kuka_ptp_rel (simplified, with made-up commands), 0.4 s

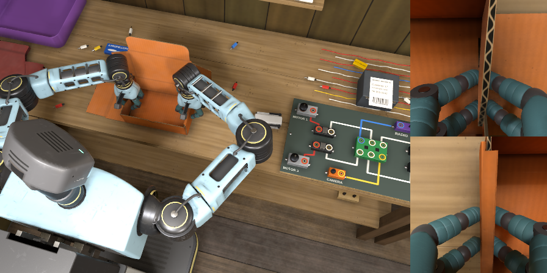R joints 91 35 -102 94 -90 79 147, 493 -134 41, 0 0 -100, -2 100 0, 3, tips 19 -3 128, 19 16 128, -19 16 128, -19 -3 128. L joints 75 30 -85 90 -103 87 150, 487 97 16, -1 0 -100, 0 100 0, 0, tips 18 7 129, 19 -5 129, -19 -1 128, -19 12 129. Torso joints 614. Base. Camera -64 -378 1181, 38 14 -91, 26 -96 -4

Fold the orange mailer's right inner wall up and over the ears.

R: PTP_REL {A1 -0.81, A2 -0.62, A3 -0.43, A4 -0.90, A5 -0.47, A6 -0.82, A7 -0.17}
R: GRIP(0.0)
L: PTP_REL {A1 -0.01, A2 -0.15, A3 0.00, A4 -0.39, A5 0.06, A6 -0.03, A7 -0.24}
L: GRIP(0.4)
